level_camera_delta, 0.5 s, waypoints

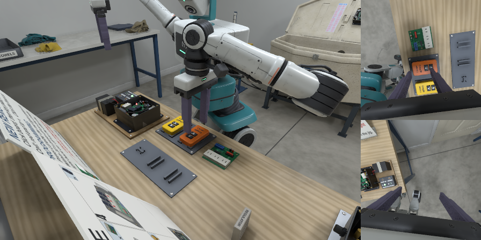R -320 216 928, 0 100 0, -40 0 92, 128. L 37 369 539, -1 100 1, -71 0 -71, 62. Base. Camera 1319, -1 55 83, 100 2 0

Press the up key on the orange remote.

R500500500 L509501492499500499500 B500500500
